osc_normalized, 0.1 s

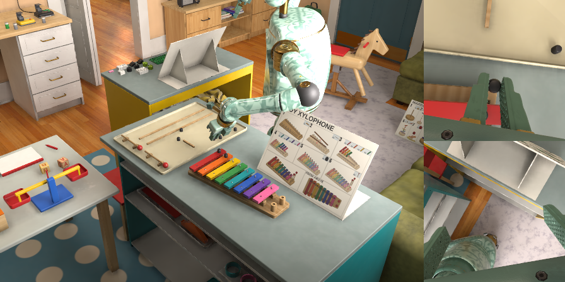R 327 -363 382, 41 -2 -91, -2 -100 1, 110. L 380 480 109, 35 -36 -86, -73 -68 -1, 14. Base. Camera 258 2058 1127, 7 -83 -55, -100 -8 0

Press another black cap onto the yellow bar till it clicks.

[0.000, 0.000, 0.000, 0.000, 0.000, 0.000, -1.00, -0.099, 0.109, 0.004, 0.001, -0.004, 0.037, 1.00, 0.000, 0.000, 0.000]
